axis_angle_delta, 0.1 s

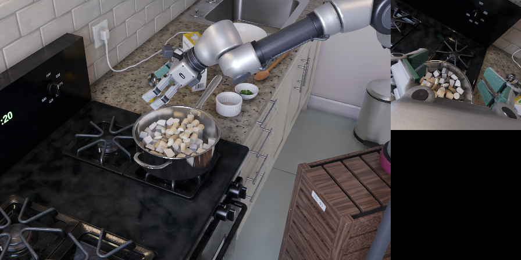R 506 674 219, 37 62 -69, 86 -52 0, 112. Camera -500 938 879, 74 -28 -61, -34 -94 2

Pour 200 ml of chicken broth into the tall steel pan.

position: 5.7 -0.3 1.3; rotation: 0.78 -0.53 0.33 5.8
